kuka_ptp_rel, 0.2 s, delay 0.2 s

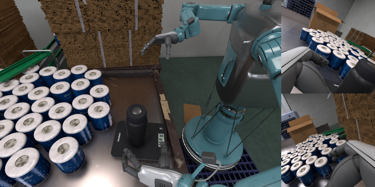R joints 101 5 -90 106 -156 65 -30, 508 198 256, 16 86 -49, 98 -18 0, 96, tips 15 -12 123, 21 106 124, 4 106 126. L joints -24 63 42 75 138 -53 -5, 449 580 147, 46 -79 -40, -86 -50 0, 96, tips 15 12 123, 21 -101 126, 4 -106 125. Torso joints 210. Camera 408 781 565, 20 -71 -68, -96 -28 1

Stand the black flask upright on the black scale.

; hold
